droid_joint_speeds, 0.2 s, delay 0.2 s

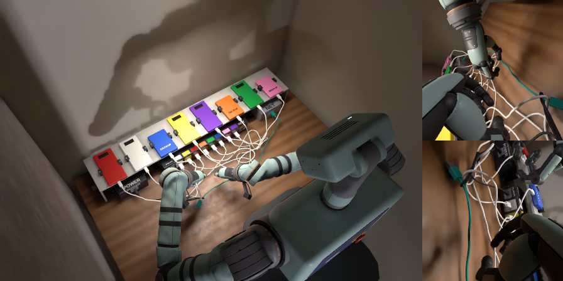R joints 33 15 -64 108 29 -99 62, 370 28 856, 20 -23 -95, 77 64 0, 8, tips 14 25 91, 15 54 91, 5 37 62. L joints 18 36 -20 114 90 -92 -28, 398 158 907, 24 1 -97, -3 100 0, 10, tips 14 -24 90, 14 -56 92, 5 -36 63. Torso joints 317. Base. Camera -86 446 2074, 44 -32 -84, -56 -83 2

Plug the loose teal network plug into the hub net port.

[0.00, 0.00, 0.00, 0.00, 0.00, 0.00, 0.00, 0.90, 0.000, 0.000, 0.000, 0.000, 0.000, 0.000, 0.000, 0.000, 0.000, -0.09, -0.09, -0.06, -0.08, -0.21, 0.12, -0.16, 0.87, 0.000, 0.000, 0.000, 0.000, 0.000, 0.000, 0.000, 0.000, 0.000, 0.000, 0.000, 0.000, 0.00]
